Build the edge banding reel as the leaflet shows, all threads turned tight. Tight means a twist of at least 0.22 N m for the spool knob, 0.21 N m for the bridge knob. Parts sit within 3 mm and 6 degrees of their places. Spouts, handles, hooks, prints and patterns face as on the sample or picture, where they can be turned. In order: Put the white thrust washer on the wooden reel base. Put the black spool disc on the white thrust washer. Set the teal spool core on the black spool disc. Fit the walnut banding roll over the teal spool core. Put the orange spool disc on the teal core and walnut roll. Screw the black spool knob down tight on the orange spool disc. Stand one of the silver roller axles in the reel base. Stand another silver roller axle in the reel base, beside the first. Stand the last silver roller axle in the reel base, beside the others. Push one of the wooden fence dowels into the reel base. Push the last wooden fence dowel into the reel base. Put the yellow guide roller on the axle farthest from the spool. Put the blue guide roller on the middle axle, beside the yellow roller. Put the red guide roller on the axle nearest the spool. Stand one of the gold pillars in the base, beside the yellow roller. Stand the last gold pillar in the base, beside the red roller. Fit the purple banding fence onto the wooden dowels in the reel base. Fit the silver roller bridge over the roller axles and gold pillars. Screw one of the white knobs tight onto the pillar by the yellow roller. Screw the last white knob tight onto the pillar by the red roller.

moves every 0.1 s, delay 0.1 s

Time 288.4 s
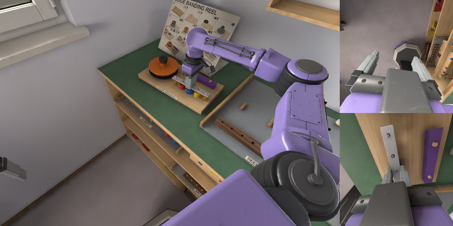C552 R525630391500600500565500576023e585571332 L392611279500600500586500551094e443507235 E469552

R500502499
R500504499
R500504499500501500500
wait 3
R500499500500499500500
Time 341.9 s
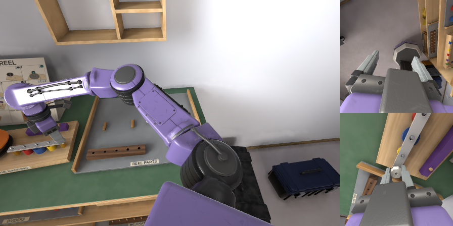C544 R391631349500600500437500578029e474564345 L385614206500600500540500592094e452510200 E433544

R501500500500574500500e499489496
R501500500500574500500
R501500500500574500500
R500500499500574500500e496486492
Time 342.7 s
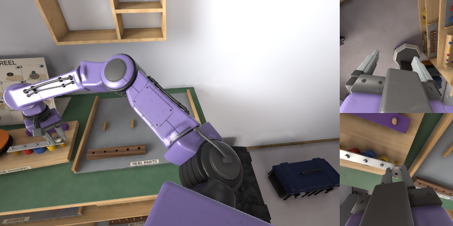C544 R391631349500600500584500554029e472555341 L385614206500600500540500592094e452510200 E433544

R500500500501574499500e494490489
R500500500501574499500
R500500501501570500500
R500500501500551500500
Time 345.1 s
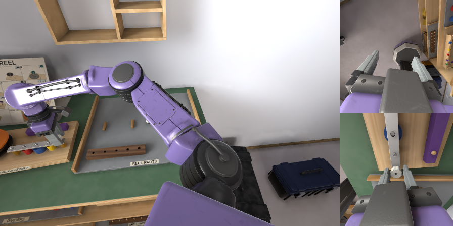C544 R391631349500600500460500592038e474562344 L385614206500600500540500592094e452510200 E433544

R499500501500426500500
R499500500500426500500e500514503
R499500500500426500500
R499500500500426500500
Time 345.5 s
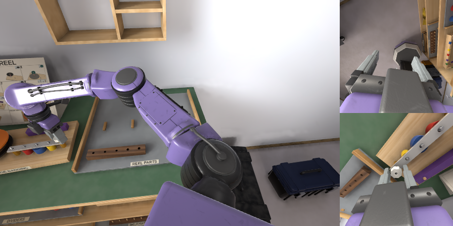C544 R391631349500600500405500531038e474566345 L385614206500600500540500592094e452510200 E433544

R499500500500427500500e501513502
R499499499500427501500
R499500499500427501500
R499500499500426500500e501512501
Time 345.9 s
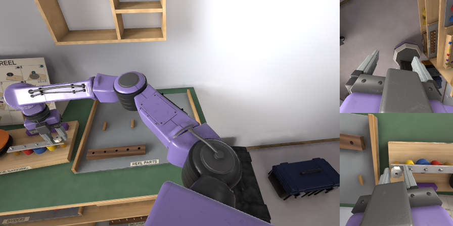C544 R391631349500600500413500451038e474570346 L385614206500600500540500592094e452510200 E433544

R499500499500433500500
R500500499500472500500
R500500500500517500487
R501500501500552500500e501494500
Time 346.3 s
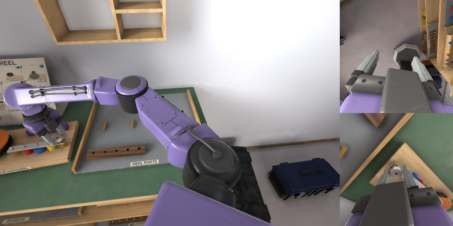C544 R391631349500600500454500411038e474573346 L385615206500600500540500592094e452510200 E433544

R501500501500568500500
R501500501500573500500
R501500501500574500500e501489499
R501500501500574500495
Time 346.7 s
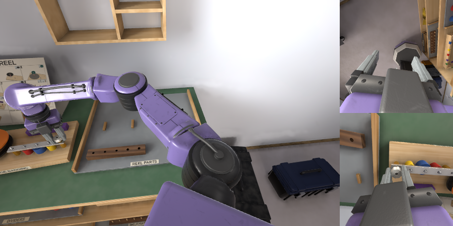C544 R391631349500600500407500464029e474570346 L385614206500600500540500592094e452510200 E433544

R501500501500574500500
R501500501501574500500e500489498
R501500500501574500500
R501500500500574500500
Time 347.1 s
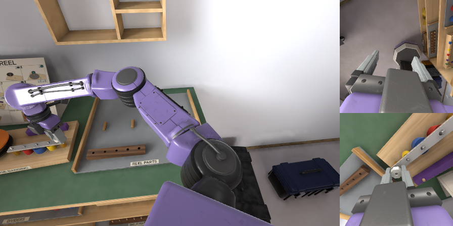C544 R391632350500600500411500546029e474566346 L385614206500600500540500592094e452510200 E433544

R501500500500574500500e499487496
R501500500500574500500
R501500500500574500500e499489496
R501500500500574500500
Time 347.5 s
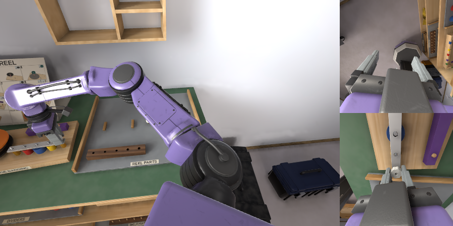C544 R391632349500600500474500597029e474562344 L385614206500600500540500592094e452510200 E433544

R500500500500571500500
R500500500500491500500
R500500501500468500500
R500500501
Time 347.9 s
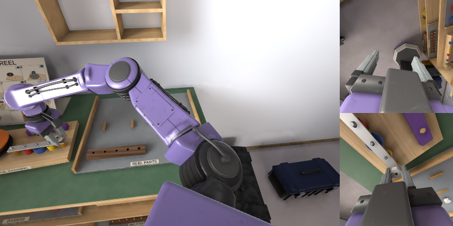C544 R392632349500600500521500598029e473559343 L385614206500600500540500592094e452510200 E433544

hold
hold
R500500500500498500490
hold
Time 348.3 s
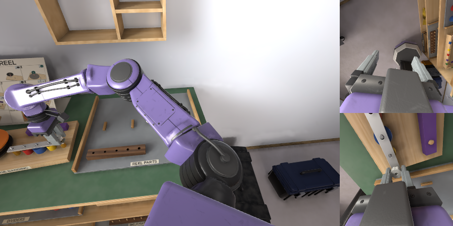C544 R391632349500600500498500600029e474560343 L385614206500600500540500592094e452510200 E433544

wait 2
R500500500500500500500
R500500500500505500500
R500500500500511500500e501502501
R500500500500516500500
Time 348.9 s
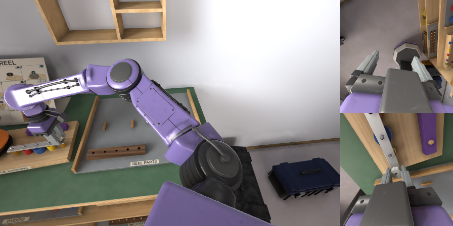C544 R391632349500600500499500600028e474560343 L385614206500600500540500592094e452510200 E433544

R500500500500518500500
R500500500500513500500
R500500500500508500500
hold
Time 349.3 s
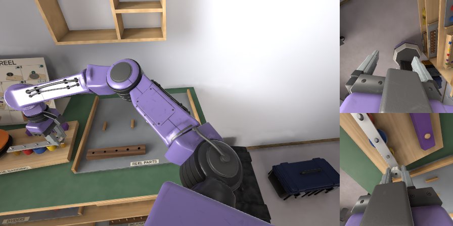C544 R391632349500600500515500599028e474560343 L385614206500600500540500592094e452510200 E433544

hold
hold
R500500500500502500513
hold
hold
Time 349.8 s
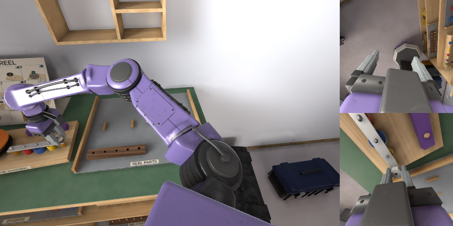C544 R391632349500600500517500599028e474560343 L385614206500600500540500592094e452510200 E433544

hold
R500500500500500500500
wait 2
R500489500
R501479500
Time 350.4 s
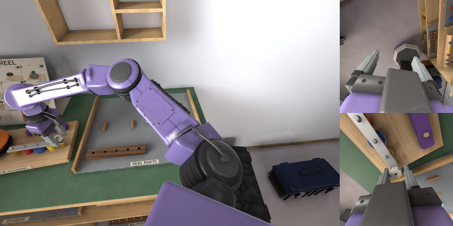C544 R391632349500600500518500598041e473560343 L385614206500600500540500592094e452510200 E433544

R506472503500497500500
R515472506500493500500
R531480513500488500500
R546489520500484500504
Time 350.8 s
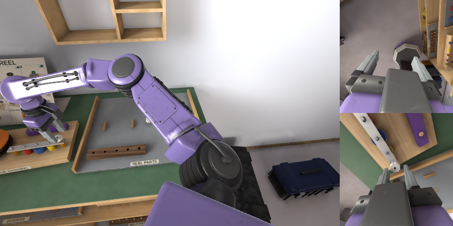C544 R393624350500600500515500599041e476556344 L385614206500600500540500592094e453510200 E433544

R557498526500481500500e557500533
R563504528500480500500e562509533
R565507528500479500500
R565507528500479499500
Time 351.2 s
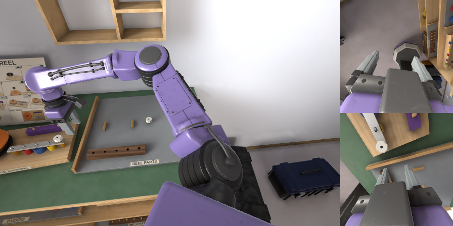C544 R409622357499600500496500600045e493555353 L385614206500600500540500592094e452510200 E433544

R565507528500479499500
R566507528500480499500
R566508528500480499500
R566509529500479499500
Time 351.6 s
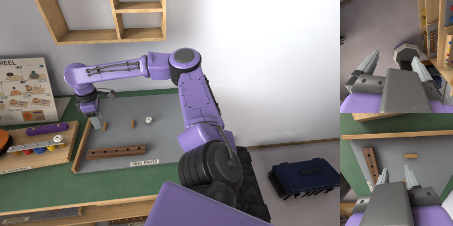C544 R431624366499600500472499596045e515560360 L385614206500600500540500592094e452510200 E433544

R566509529500479499500
R566509529500479499500
R566509528500480499500
R564510528500480499500
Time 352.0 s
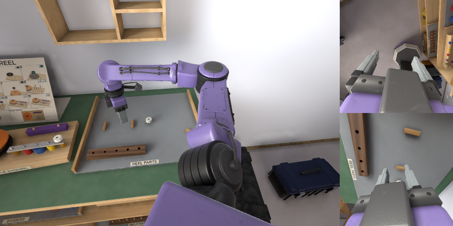C544 R452627375499600500451499587045e535571360 L385614206500600500540500592094e452510200 E433544

R557514525500480499500
R547518521500480499500
R532519513500482499500
R517518507500486499500
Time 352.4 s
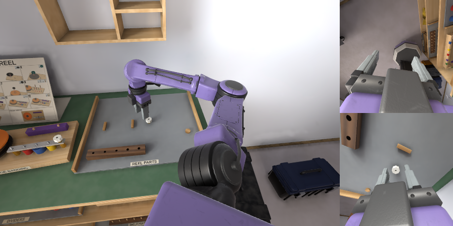C544 R471631383499600500432499574045e550584355 L385614206500600500540500592094e452510200 E433544

R507512503500491499500
hold
hold
hold
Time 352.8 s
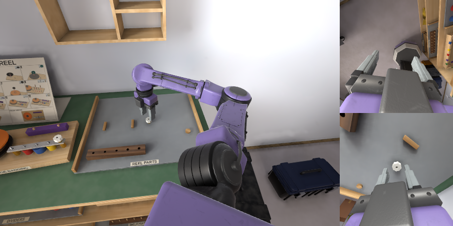C544 R476635385500600500424500564045e553587353 L385614206500600500540500592094e452510200 E433544

hold
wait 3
R501506501
R502512501
R502517501
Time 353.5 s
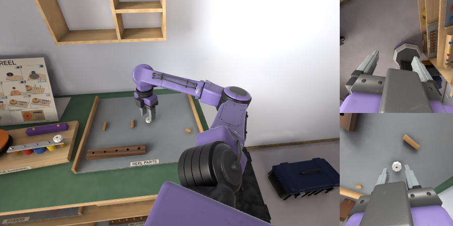C544 R476636385500600500423500564045e553588353 L385614206500600500540500592094e452510200 E433544

R502518501
R501516501
R500512500
R500508500
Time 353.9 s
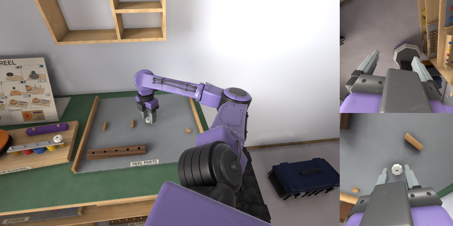C544 R476642386500600499423500564045e553588353 L385614206500600500540500592094e452510200 E433544

hold
hold
R500500500500500500460
R500500500500500500460
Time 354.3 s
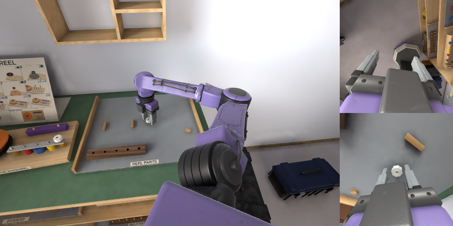C544 R476643386500600500423500564045e553588353 L385614206500600500540500592094e452510200 E433544

R500500500500500500463
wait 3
R499488501
R498476503
R493459509
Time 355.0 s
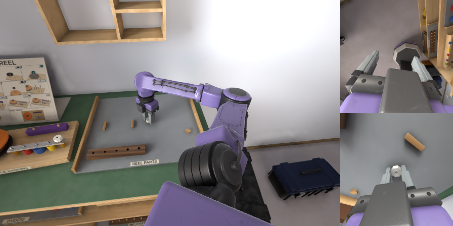C544 R476643386500600500423500564028e553588353 L385614206500600500540500592094e452510200 E433544

R488448516
R485445521
R484449522
R487460518
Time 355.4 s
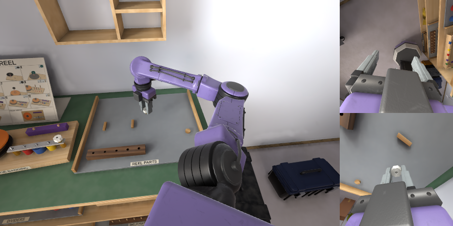C544 R473628390500600499423500564028e549583355 L385614206500600500540500592094e452510200 E433544

R490472512
R495484507
hold
hold
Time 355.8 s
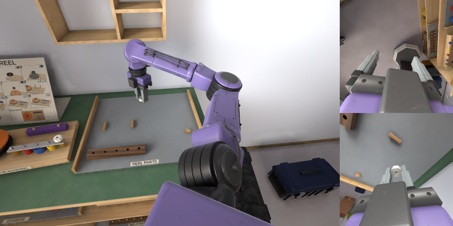C544 R470617395500600499423500564028e543577358 L385614206500600500540500592094e452510200 E433544

hold
hold
B500500503
B500500512
B500500526
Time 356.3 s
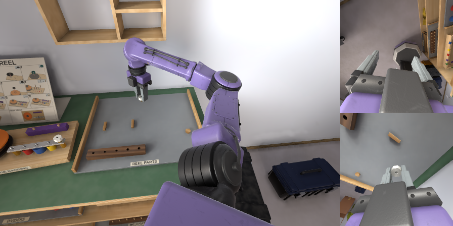C544 R470617395500600500423500564028e543577358 L385614206500600500540500592094e452510200 E433544

R498500499 B500500540
R497499498 L499501498 B500500551
B500500561
L500500498 B500500568
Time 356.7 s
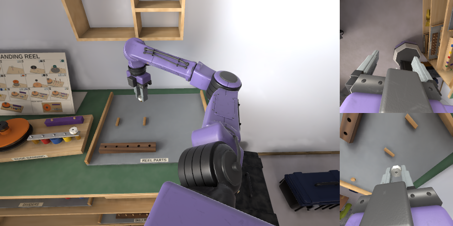C544 R469617395500600499423500564028e543576358 L385614206500600500540500592094e452510200 E433544

R499500499 B500500573
B500500575
B500500575
B500500573
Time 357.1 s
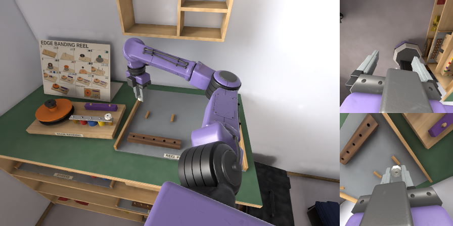C544 R469617395500600499423500564028e543576358 L385614205500600500540500592094e452510199 E433544

B500500568
B500500560
B500500550
B500500538
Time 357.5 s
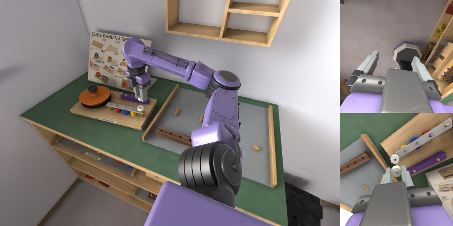C544 R469617395500600500423500564028e543576358 L385614205500600500540500592094e453510200 E433544

R502500501 B500500526
L501500501 B500500513
R503500501 L501500502
hold
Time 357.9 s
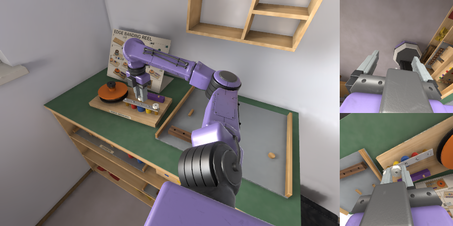C544 R469617395500600500423500564028e543576358 L385614206500600500540500592094e453510200 E433544

hold
hold
L499500499
hold
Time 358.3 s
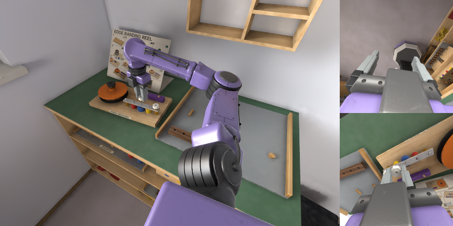C544 R469617395500600500423500564028e543577358 L385614206500600500540500592094e452510200 E433544

hold
hold
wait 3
R493501505500498500500
R484502511500496500500
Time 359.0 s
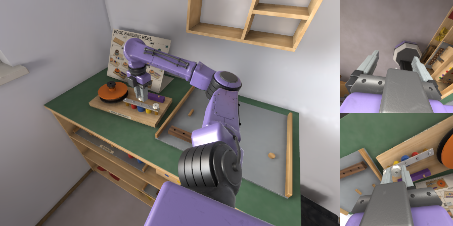C544 R469617395500600500423500564028e543577358 L385614206500600500540500592094e452510200 E433544

R472503520500493500500
R461505527501491500500
R455507532501490500500
R453509533501489501500
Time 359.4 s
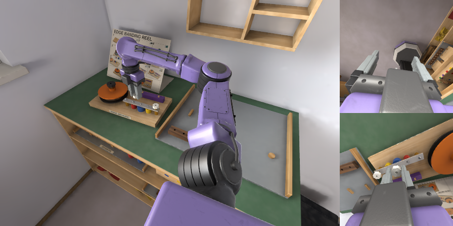C544 R460618402501600499419501558028e535570360 L385614206500600500540500592094e452510200 E433544

R458513529501488501500
R467516523502488501500
R479517514502490501500
R489515507501492501500
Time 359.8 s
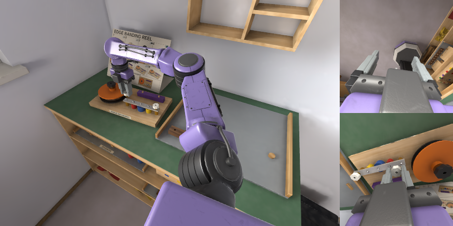C544 R448622411501600499412501547028e516563361 L385614206500600500540500592094e453510200 E433544

R496510503
hold
hold
hold
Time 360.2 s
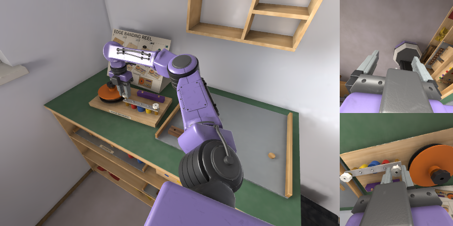C544 R446626412500600500409500542028e512564361 L385614206500600500540500592094e452510200 E433544

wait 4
R500501500
R499502501
R499503501
R499504501
R499505500
